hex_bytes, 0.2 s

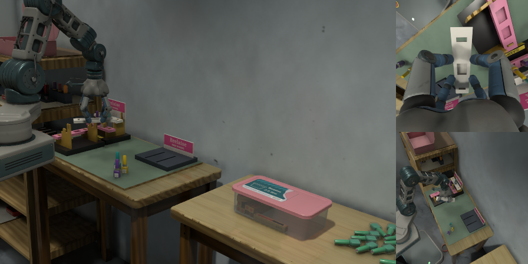R -393 471 1762, 0 100 0, 49 0 87, 55, tips 0 -37 157, 36 0 157, 0 37 157, -36 0 157. Camera 635, 1 28 96, 100 -4 0

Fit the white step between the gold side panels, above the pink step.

A3A84D7407EF80B55BBF5800800800800800800800800800800800800
